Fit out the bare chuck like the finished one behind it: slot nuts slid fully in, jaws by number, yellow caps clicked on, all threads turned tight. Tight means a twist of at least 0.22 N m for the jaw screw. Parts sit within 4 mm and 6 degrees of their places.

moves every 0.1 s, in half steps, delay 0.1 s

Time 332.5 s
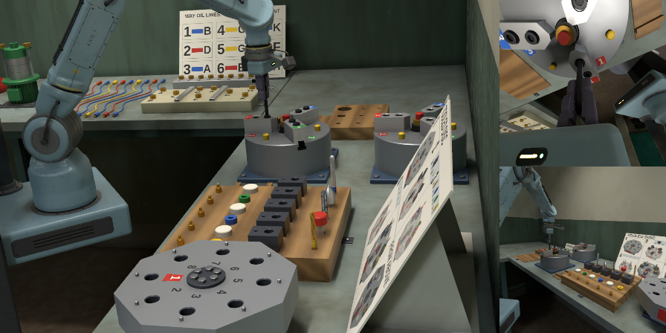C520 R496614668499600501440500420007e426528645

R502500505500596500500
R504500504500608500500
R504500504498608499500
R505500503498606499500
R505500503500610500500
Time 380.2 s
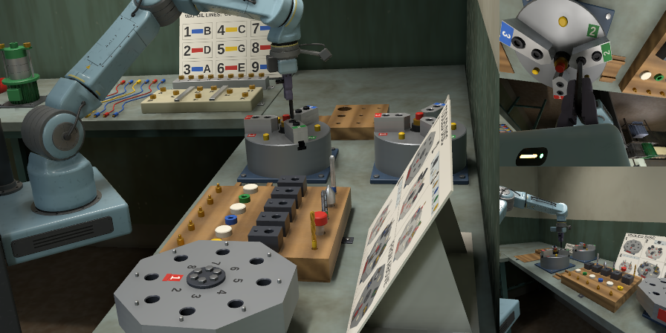C520 R511611653501600500524500403007e438553691

R505500498500388500500
R504498500500390500500
R506498501500388500500
R504498502500390500500
R503500504500390500500
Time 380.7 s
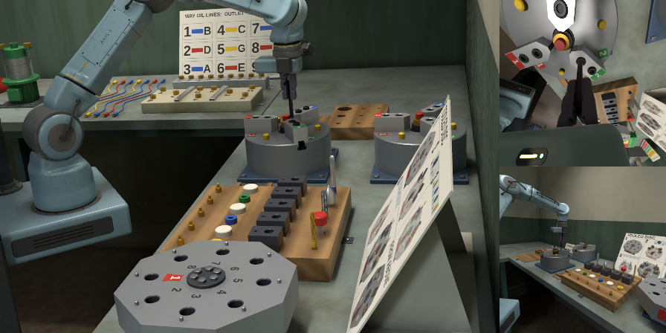C520 R512611653500600501599500485007e436542676

R503500504500392500500
R503498504500390500500
R502498505500390500500
R500498504498388499500
R500500504498388499500
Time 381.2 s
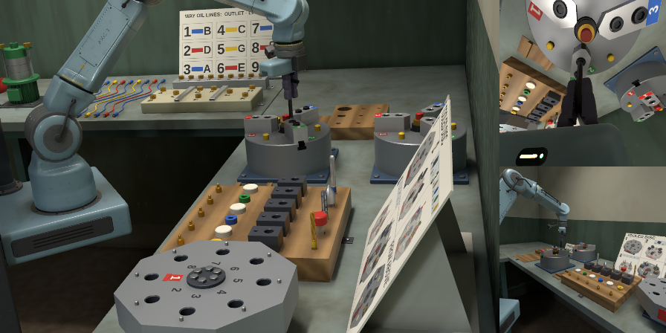C520 R513611654499600500570500571007e435538667

R497500505500390500500
R497500505500388500500
R496498503500390500500
R495498502500388500500
R495500502500390500500
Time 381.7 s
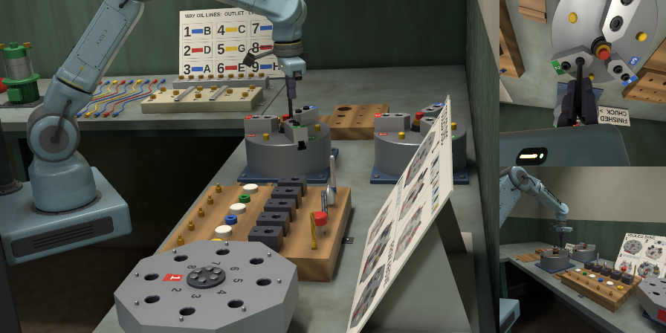C520 R512611655499600499473500596007e435535659

R495500502498388499500
R496500500498390499500e495494479
R495500497500388500500
R495500497500390500500
R496500496500390500500
